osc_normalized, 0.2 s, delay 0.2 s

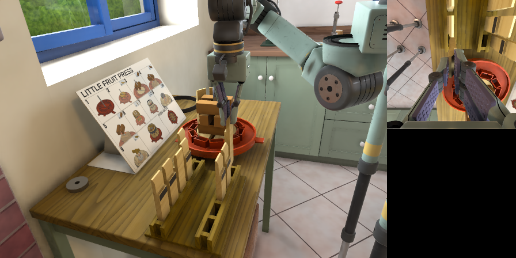R 480 142 982, 0 0 -100, 100 0 0, 7. Base. Camera 329 721 1259, 35 -82 -46, -93 -36 -7

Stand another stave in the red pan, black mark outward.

[0.240, -0.153, 0.051, 0.000, 0.000, 0.000, 0.99, 0.000, 0.000, 0.000]
